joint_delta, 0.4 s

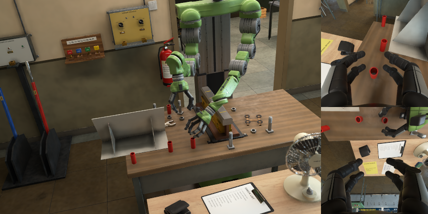R joints 24 15 69 44 64 -143 -54, 596 -399 323, 31 0 -95, 0 100 0, 54, tips 18 -35 147, 18 35 147, -18 35 147, -18 -35 147. L joints -42 21 39 21 56 -46 45, 524 -349 115, 21 -79 -57, -97 -26 0, 43, tips 19 30 146, 18 -30 147, -18 -30 147, -18 30 147. Torso joints 768. Base. Camera 1937 -650 1099, -87 9 -48, 16 98 -12

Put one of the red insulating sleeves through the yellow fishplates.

R500501500499500500500499t500500500i500500500m500500500r500500500 L502509480500508508483501t500500500i500500500m500500500r500500500
